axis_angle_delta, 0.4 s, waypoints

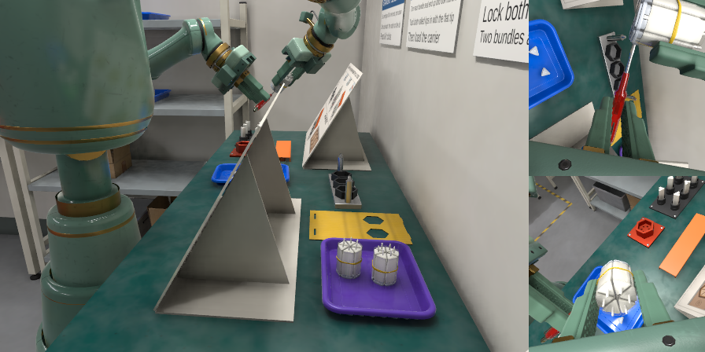R 484 -46 253, -18 71 -68, 98 15 -10, 36. L 405 -66 217, 51 -52 -69, 20 -71 68, 12. Base. Camera -136 -860 360, 53 78 -33, 82 -57 -1

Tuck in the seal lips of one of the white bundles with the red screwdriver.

right position: -0.3 -0.2 -0.1; rotation: -0.40 0.87 -0.30 2.3; gripper: 0.0
left position: -0.5 -0.4 -0.2; rotation: -0.39 -0.34 0.86 0.6; gripper: 0.0
base: 0.0 0.0 0.1
